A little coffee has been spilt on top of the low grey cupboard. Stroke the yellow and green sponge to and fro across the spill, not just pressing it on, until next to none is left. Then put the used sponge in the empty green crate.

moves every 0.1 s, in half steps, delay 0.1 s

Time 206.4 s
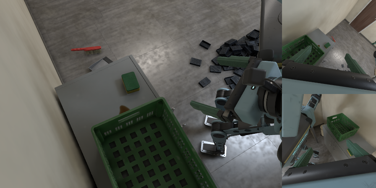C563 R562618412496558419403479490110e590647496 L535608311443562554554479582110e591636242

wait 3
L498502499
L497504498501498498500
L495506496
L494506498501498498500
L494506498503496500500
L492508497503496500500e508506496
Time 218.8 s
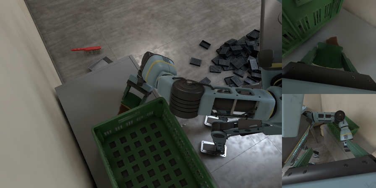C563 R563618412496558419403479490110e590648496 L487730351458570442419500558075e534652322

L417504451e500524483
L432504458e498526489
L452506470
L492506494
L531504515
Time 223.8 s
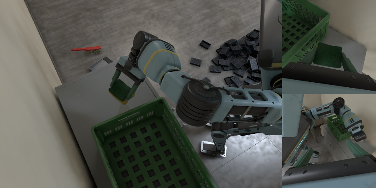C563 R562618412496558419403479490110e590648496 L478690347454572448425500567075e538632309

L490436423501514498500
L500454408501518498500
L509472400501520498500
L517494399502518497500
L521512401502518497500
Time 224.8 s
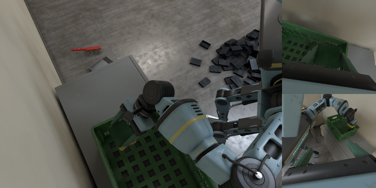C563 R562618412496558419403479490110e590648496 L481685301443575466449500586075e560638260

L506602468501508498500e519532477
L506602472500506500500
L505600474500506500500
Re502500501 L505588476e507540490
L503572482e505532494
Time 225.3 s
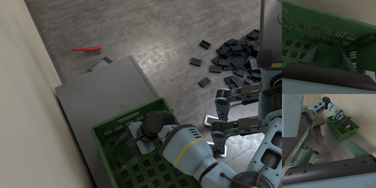C563 R562618412496558419403479490110e590648496 L483713292441575471456500590075e565648254

L503556490500502500500e497518500
L502540494500502500535
L502522497
L501514498
hold
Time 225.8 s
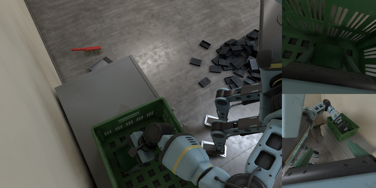C563 R562618412496558419403479490110e589648496 L484726289441576472457500590096e565653254

hold
hold
hold
hold
L504480501
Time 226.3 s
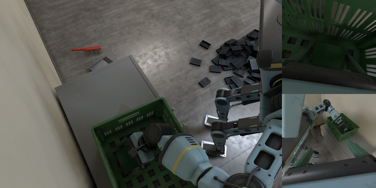C563 R562618412496558419403479490110e589648496 L484727289441576472457500590110e564653254

L508458503500500503500
L514432508499500504500
L520412510496500505500
L525398511496500509500e526482482
L528394513495500511500e525482486
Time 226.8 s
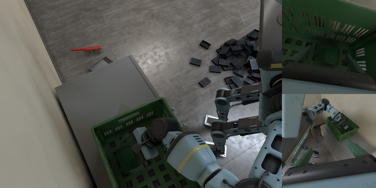C563 R562618412496558419403479490110e589648496 L487713291439574471457500590110e569652251

L531394515492500514500e521484488
L534398515491500516500e517488490
L531398515493500517500
L529406514494500515500
L525428511493498512500
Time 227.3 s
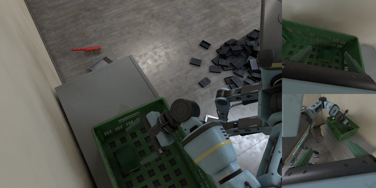C563 R562618412496558419403479490110e590647496 L494688294431564467458500591110e575648247

L515452506494498508500
L505478504
hold
L500500500
hold
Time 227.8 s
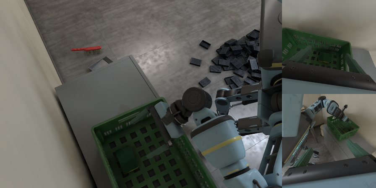C563 R562618412496558419403479490110e590647496 L499674296426557464457500590110e575646247

hold
hold
hold
hold
hold
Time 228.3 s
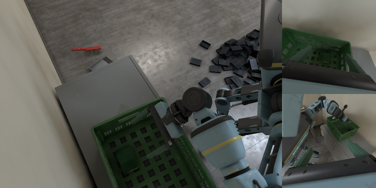C563 R562618412496558419403479490110e590647496 L499674296426557464457500590110e575646247

hold
hold
hold
hold
hold
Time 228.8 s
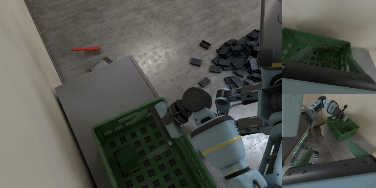C563 R562618412496558419403479490110e590647496 L499674296426557464457500590110e575646247

hold
hold
hold
hold
hold
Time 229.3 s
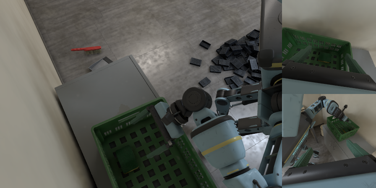C563 R562618412496558419403479490110e590647496 L499674296426557464457500590110e575646247

done
